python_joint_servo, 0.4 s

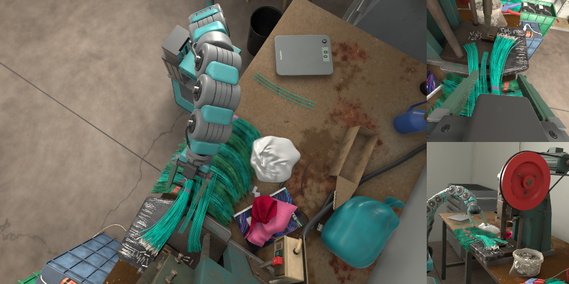R joints 37 6 7 11 -41 25 34, 355 -590 900, 8 -75 -65, -99 -11 0, 80. Torso joints 156. Camera 401 -498 1505, -9 13 -99, 84 55 0
arm.servo_j([0.654, 0.111, 0.115, 0.195, -0.724, 0.428, 0.586])
arm.gripper.move(0.080)
torso.move(0.156)

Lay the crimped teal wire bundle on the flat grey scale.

arm.servo_j([0.666, 0.133, 0.117, 0.180, -0.731, 0.424, 0.595])
arm.gripper.move(0.066)
